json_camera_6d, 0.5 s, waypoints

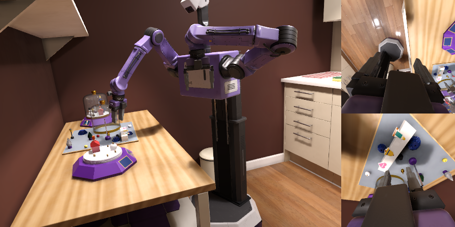R -305 34 1399, -11 92 37, -53 26 -80, 44. L 125 -116 1041, 10 96 24, -99 7 13, 94. Base. Camera 459, -10 -96 -24
{"right": {"position": [-0.305, 0.034, 1.399], "rotation": [0.838, 0.286, -0.464, -0.534, 0.259, -0.805], "gripper": 0.044}, "left": {"position": [0.125, -0.116, 1.041], "rotation": [-0.111, 0.255, -0.961, -0.989, 0.071, 0.133], "gripper": 0.094}, "base": [0.000, 0.000, 0.000]}

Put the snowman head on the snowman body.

{"right": {"position": [-0.284, 0.017, 1.429], "rotation": [0.265, 0.477, -0.838, -0.964, 0.156, -0.217], "gripper": 0.044}, "left": {"position": [0.125, -0.116, 1.041], "rotation": [-0.121, 0.254, -0.960, -0.988, 0.067, 0.142], "gripper": 0.094}, "base": [0.000, 0.000, -0.001]}
